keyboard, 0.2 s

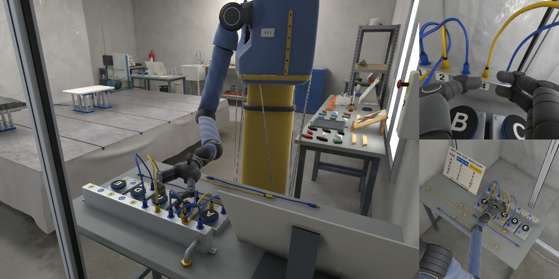R -149 496 819, -48 20 -85, -88 -17 45, 24, tips 0 -24 158, 15 22 160, -15 23 160. Base. Camera 605, 0 34 94, 100 0 0

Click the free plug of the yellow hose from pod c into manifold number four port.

> d4 f2 w12 i5 q2 j6
